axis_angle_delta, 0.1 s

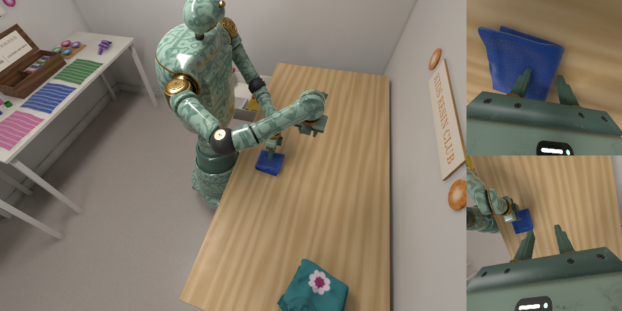R 549 -195 1155, 3 34 -94, 100 -8 1, 40. L 392 -87 826, 1 -14 -99, 0 99 -14, 51. Base. Camera 562 -883 1894, -27 54 -80, 94 34 -8

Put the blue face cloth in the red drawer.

left position: 0.0 0.0 -0.2; rotation: -0.17 -0.09 0.98 0.1
base: 0.0 0.0 0.0
